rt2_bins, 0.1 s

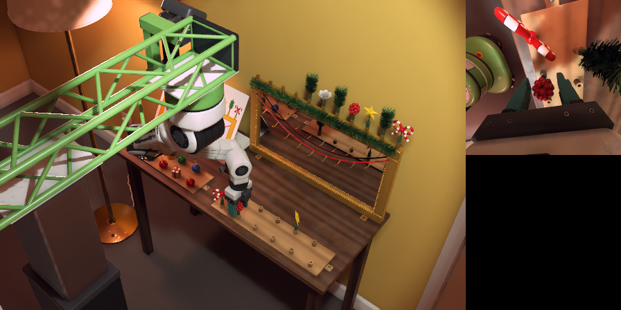R 600 89 65, 0 0 -100, 100 -1 0, 53. Base. Camera -389 -743 1545, 55 48 -69, 65 -76 0

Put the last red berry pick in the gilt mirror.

0 128 128 128 128 128 128 182 128 128 128
